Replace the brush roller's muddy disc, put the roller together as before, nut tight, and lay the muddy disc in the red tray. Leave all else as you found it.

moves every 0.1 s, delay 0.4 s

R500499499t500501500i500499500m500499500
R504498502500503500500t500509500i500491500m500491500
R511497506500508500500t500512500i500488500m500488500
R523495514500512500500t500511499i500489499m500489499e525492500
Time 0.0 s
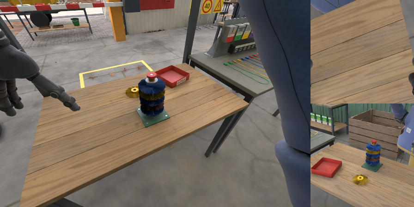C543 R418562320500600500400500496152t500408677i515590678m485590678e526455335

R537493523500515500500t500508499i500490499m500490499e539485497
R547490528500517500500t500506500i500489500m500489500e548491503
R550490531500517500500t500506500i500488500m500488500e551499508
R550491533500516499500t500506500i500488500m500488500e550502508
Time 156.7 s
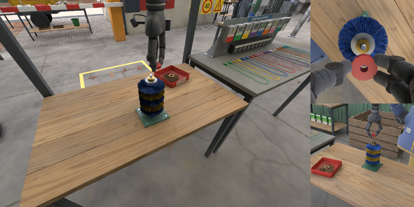C543 R504552373500600500521500598032t500473676i515527678m485529678e594434310

R495503500
R488508501
R485513501
R488517500e490506512
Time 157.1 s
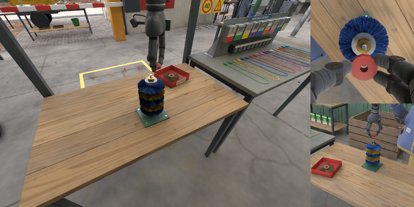C543 R504552373500600500520500598032t500473676i515527678m485529678e594434310

R493517499
R497513499
R499508499
hold
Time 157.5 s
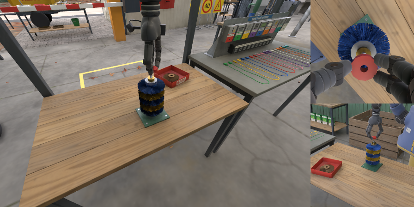C543 R500556373500600500520500598032t500473676i515527678m485529678e591436314

hold
hold
R499500500t500517494i500487496m500485496
R499500501500503500500t500523491i500482494m500480494
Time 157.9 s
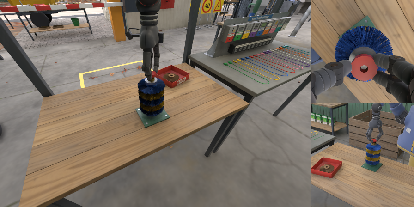C543 R499562373500600500520500598032t500473676i515527677m485529678e589437317

R499500501500520500500t500524491
R499500500500539500500
R499500500500547500500e507512513
R499500500500549500500
R499500500500550500500
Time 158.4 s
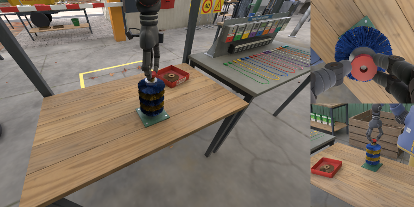C543 R499562374500600500526500597031t500473676i515525677m485528677e590438317

R499500500500550499500e506512513
R499500499500549499500
R499500499500549500500
R499500499500549500500e507512511
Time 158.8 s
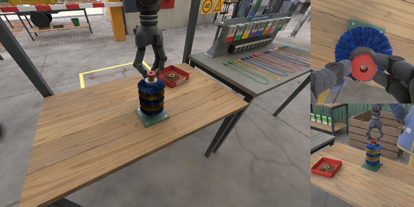C543 R498562374500600500576500565031t500473676i515525677m485528677e593442322

R499500499500549499500
R499500498500550499500
R499500498501549500500e506512511
R499500498500549500500
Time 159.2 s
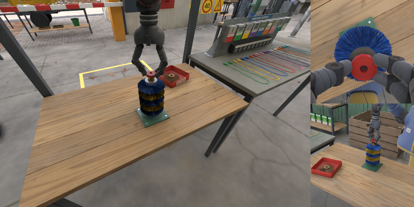C543 R498562374499600500599500487031t500473676i515525677m485528677e596447327

R499500498500549500500e504512510
R498500498500549500500
R498500498500549500500
R498500498500549500500e503511510
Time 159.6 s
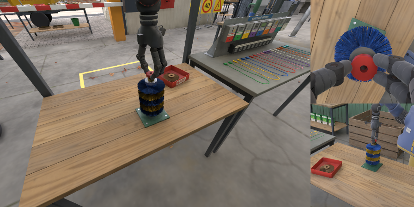C543 R499562374500600500564500424031t500473676i515526677m485528677e598452331

R498500498500549499500
R497500498500549500500e502511509
R497500498500549500500
R497500498500549500500e503511508
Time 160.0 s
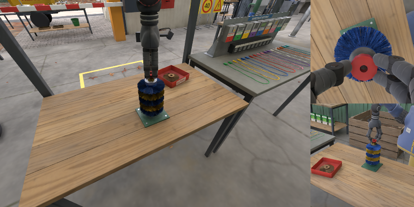C543 R499562375500600500496500400031t500473676i515526677m485528677e600457335

R497500498500548500500
R497500498500546500500
R497500499500545500500e501505504
R497500499500544500500e498493495
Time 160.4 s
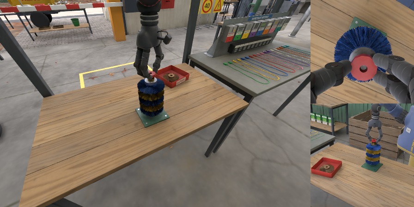C543 R499562374500600500430500429031t500473676i515525677m485528677e601460338

R497500499500543500500e499496497
R497500499500543500500
R497500500500544500500e504510507
R497500499500544500500e502505503
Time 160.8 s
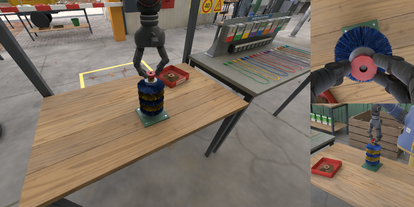C543 R499562374500600500401500490031t500473676i515525677m485527677e601463340

R497500499501545500500e500495495
R497500500501547500500e501497497
R498500500500546500500t500520493i500488497m500486496
R498500500500530501500t500508498i500495499m500494499e503503502
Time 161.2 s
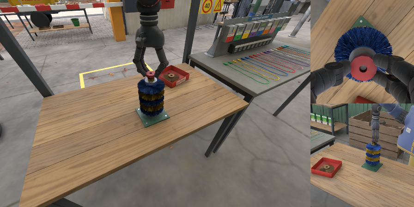C543 R499562374500600500415500552031t500472676i515525677m485527677e601463340

R498500500500511500500t500499500i500501500m500501500e501495496
Rt500498500i500502500m500502500
Rt500497500i500503500m500503500
Rt500497500i500504500m500504500
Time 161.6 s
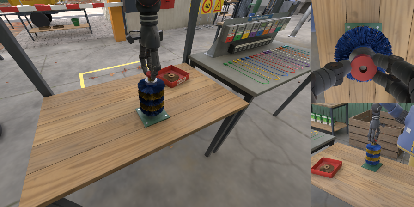C543 R499562374500600500464501593031t500472676i515525677m485527677e601462340

Rt500495499i500506500m500505500
R499498498501500500500i500506500m500503500
Rt500497500i500504501m500502500
R499499499i500503501
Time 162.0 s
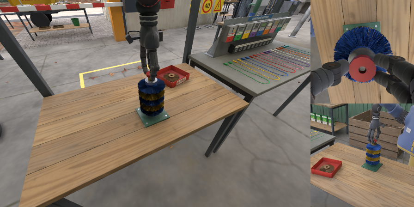C543 R499563374500600500468501595038t500468677i515527677m485530678e601461338

R499499500500498500500e500498499
R499499499500485500500e498490492
R500499499500468500500
R500499499500459500500e498492492
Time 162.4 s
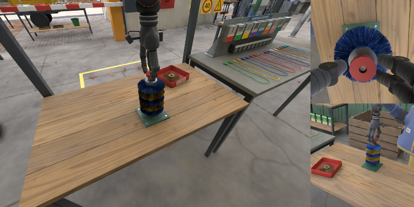C543 R499562374500600500468500595047t500464676i515533678m485534678e601461338

R499499499500455500500
R499499499500453500500e497491493
R499498500500452500500
R500498500500451500500e497491492
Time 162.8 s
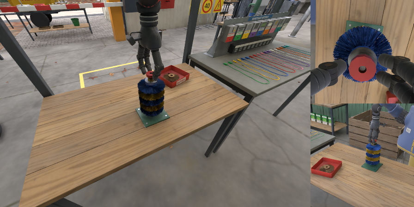C543 R499563374500600500440500580048t500463677i515534678m485534678e600457336

R499499499500452500500
R499499499500455500500
R499499499500456500500
R499499500500456500500
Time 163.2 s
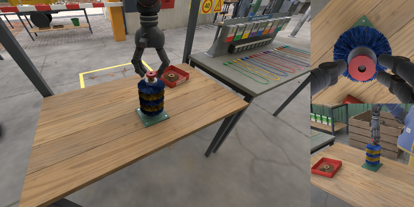C543 R499563374500600500402500521048t500463677i515534678m485534678e599453332

R499499500500454500500
R498499499500452500500
R498499499500451500500e493490492
R499499499500451500500
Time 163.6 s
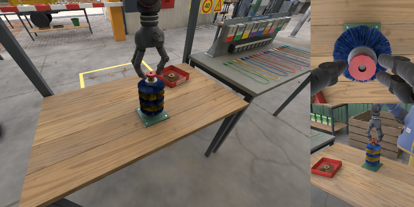C543 R499563374500600500411500454048t500463677i515534678m485534678e597450329

R499498499500452500500
R499499499500452500500e493490490
R499499499500452500500
R499498498501452500500
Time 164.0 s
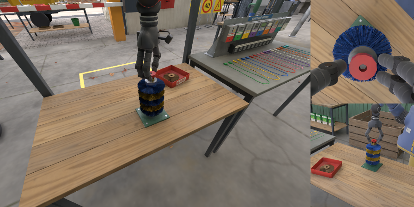C543 R499563374500600500456500410048t500463677i515534678m485534678e595446326

R499499499501452500500e493490490
R498499499500451500500
R498499498500451500500e490490489
R499499498500452500500
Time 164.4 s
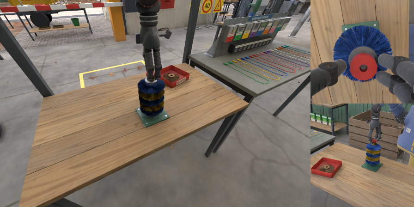C543 R499563374500600500537500407048t500463677i515534678m485534678e591441321

R500498498500452500500e491491489
R499499499500451500500
R499499499500451500500e489490488
R499499499500450500500
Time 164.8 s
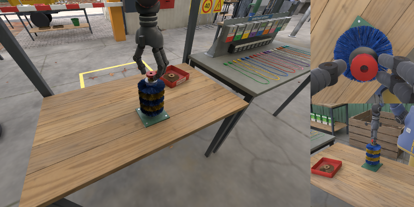C543 R498563374500600500590500456048t500463677i515534678m485534678e587437316

R499498499500449500500
R500499498500450500500e488491488
R500499498500450500500
R499498498500449500500e486491487
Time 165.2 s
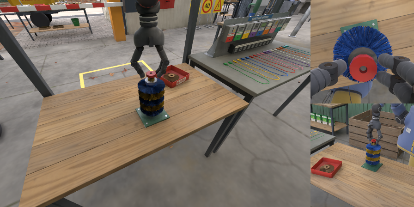C543 R498563374500600500596500529048t500463677i515534678m485534678e583432311

R499499499499457500500t500507500i500493500m500494500
R500499499500477500500t500512500i500488500m500489500e498500500
Rt500505500i500497500m500497500
R500499500500500500500t500507498i500495498m500496499
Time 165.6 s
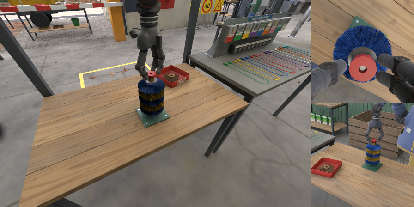C543 R498563374500600500548500588048t500463677i515534678m485534678e577427305

Rt500516494i500490496m500490497
Rt500525490i500483494m500483494
Rm500485495
Rt500525491i500482495m500483495
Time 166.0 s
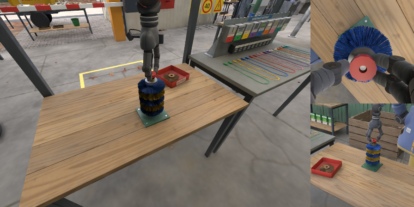C543 R499563374500600500520500598036t500469677i515528678m485528678e575426302

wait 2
Rm500484495
R498499499500508500500e513509514
R498499499500527500500e533525534
R498499500500543500500e533528536
R498499500500549500500
R498499500500550500500
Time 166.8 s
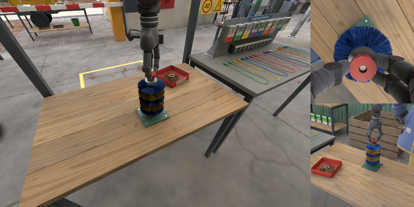C543 R499563374500600500520500598032t500471676i515526677m485525677e575426302

R498499500500550500500e510512516
R498499500500550500500
R498499500500550500500
R499499500500549500500e509513513
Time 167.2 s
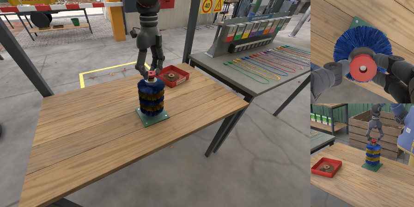C543 R498563374500600500567500574032t500471676i515526678m485526677e586435314

R499499499500550500500
R498499499500549500500
R499499499500549500500e508512512
R499499499500549500500
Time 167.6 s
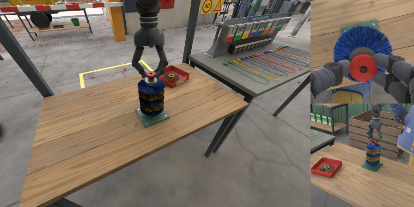C543 R498563374500600500600500509032t500471676i515526678m485526677e590440320

R498499499501549500500
R499499499501549500500e507512511
R499499499500549500500
R498499499500549500500e506512511
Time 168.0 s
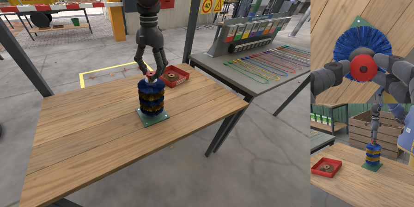C543 R498563374500600500580500440032t500471676i515526678m485526677e594445324

R498499499500547500500e503505504
R498499498501545500500
R498499498501544500500e504508506
R498499498500546500500
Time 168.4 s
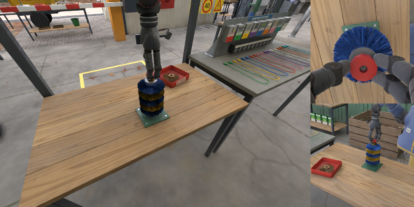C543 R499563375500600500518500402032t500471676i515526678m485526677e596450329

R498499498500547500500e504511509
R498499499500548500500
R498499498501548500500e504511510
R498499498501549500500
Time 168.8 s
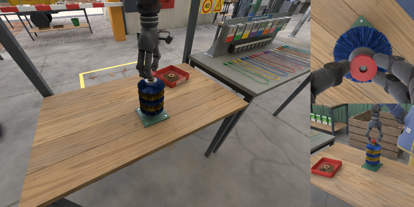C543 R499563374500600500450500413032t500471676i515526678m485526677e598452331

R497499498500549500500e503511509
R497499499500549500500
R497499499500548500500e501510508
R497499499500549500500
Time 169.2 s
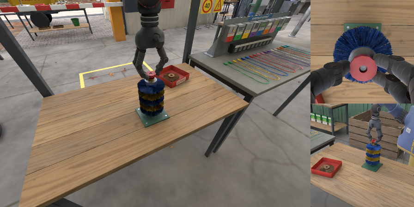C543 R499563374500600500409500459032t500471676i515526678m485525677e600456335

R497499499500548500500e502510508
R497499499500549500500
R497499499500547500500t500521492i500485495m500486495e501510508
R497499499500532500500t500509497i500493498m500494498e500503503
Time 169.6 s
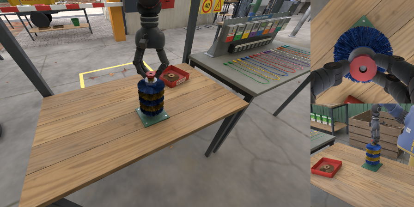C543 R499563374500600500408500540032t500471676i515526678m485525677e601460338

R498499499500513500500t500499500i500501500m500501500e498496497
R498499499t500499500i500502500m500502500
Rt500498500i500503500m500503500
Rt500497500i500504500m500504500
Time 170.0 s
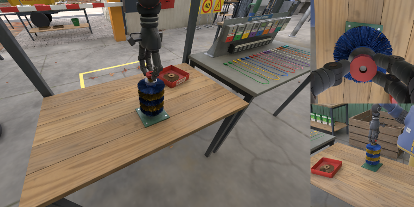C543 R499563374500600500458500591032t500471676i515526678m485525677e602464341

Rt500495500i500506500m500506500
hold
Rt500498500i500504500
Rm500502501
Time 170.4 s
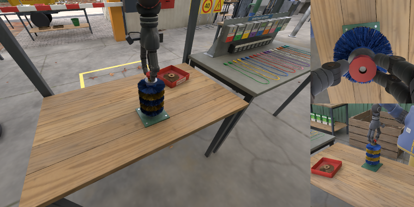C543 R499563374500600500469500595037t500468677i515528678m485528677e602463340

R499499499500499499500t500501500
R499499499500486499500e497490493
R499499499500470500500
R500498498500462500500e499490491
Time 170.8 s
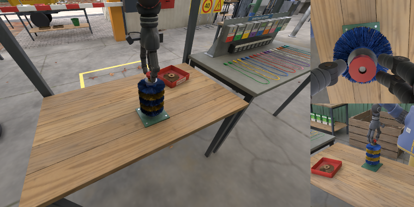C543 R499563374500600500469500595048t500463677i515534678m485534677e602463340

R500499499500457500500
R499498500500454500500e498492493
R499499500500452500500
R500499500500451500500e498491493
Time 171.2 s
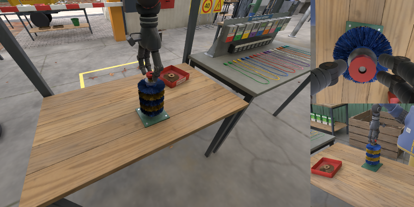C543 R499563374500600500442500582048t500464677i515535678m485535678e601460338

R499498500500451500500
R499498499500452500500e497490492
R499499499500452500500
R499499499500453500500e499498497
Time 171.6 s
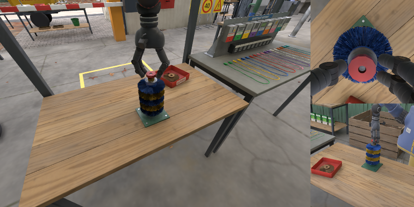C543 R499563374500600500406500534048t500464677i515535678m485535678e599455334

R498499499500455500500
R499499500500456500500
R499498499500454500500e496492493
R499499499500453500500
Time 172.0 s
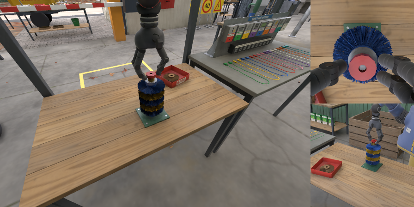C543 R499563374500600500412500453048t500464677i515535678m485535678e597451330

R498499499500452500500e494490491
R498499499500452500500
R499498499500452500500e494489491
R499499499500452500500
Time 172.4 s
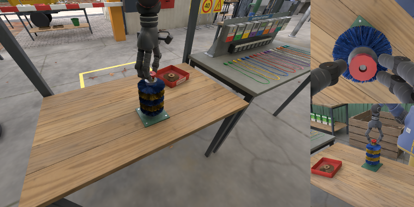C543 R499563374500600500454500411048t500464677i515535678m485535678e596449328

R499499499500451500500e494490490
R499499498500452500500
R499498498500452500500e493490489
R498498499500452500500
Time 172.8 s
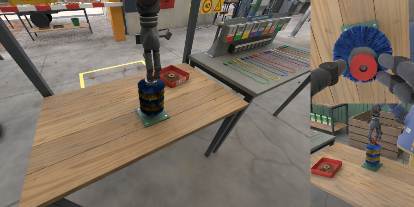C543 R499563374500600500525500403048t500464677i515535678m485535678e593444324

R499499499500451500500e492490489
R499499499500451501500
R499498498500451501500e492490489
R500499498500452500500
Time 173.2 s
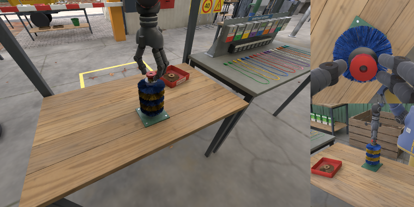C543 R498563374500600500583500445048t500464677i515535678m485535678e589439319

R499498498500451500500
R499499499500450500500e488491488
R500499499500449500500
R499499498500450500500
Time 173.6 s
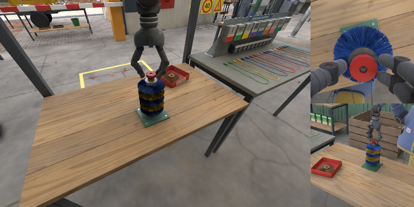C543 R498563374500600500597500525048t500464677i515535678m485535678e585434313

R500498499500454500500t500505500i500496500m500495500
R500499499500470500500t500512500i500488500m500488500
R499499499t500508500i500493500m500493500e502502503
Rt500506498i500496499m500495498e505504505
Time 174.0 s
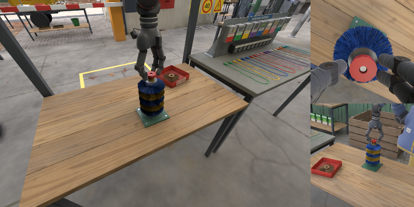C543 R499564374500600500553500585048t500464677i515535678m485535678e580430308

Rt500514494i500491497m500489496
Rt500523490i500485494m500484494
Rt500524491i500484495m500484495
Rt500525491i500483495m500482495
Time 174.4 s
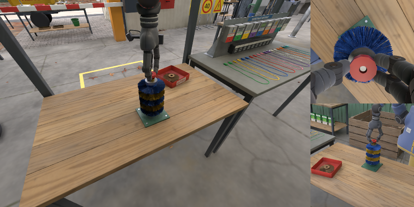C543 R499563374500600500520500598035t500471677i515528678m485528679e578428305

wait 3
R499498500500521500500e512510514
R498498500500541500500
R499498500500549500500
R499498500500549500500
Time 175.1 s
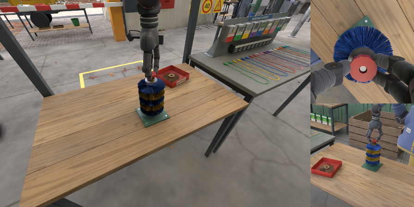C543 R499564374500600500520500598031t500472676i515526677m485526678e578428305

R498498500500549500500e511511514
R499499499500550500500
R498498499501549499500t500523491i500485495m500483494
R499499499500549500500
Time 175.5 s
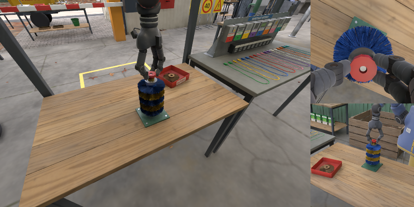C543 R499563374500600500570500571031t500472676i515526677m485526678e584432311

R499499499500548500500e509512513
R499498499500549500500
R498498499500549500500
R499498499500548500500e507511512
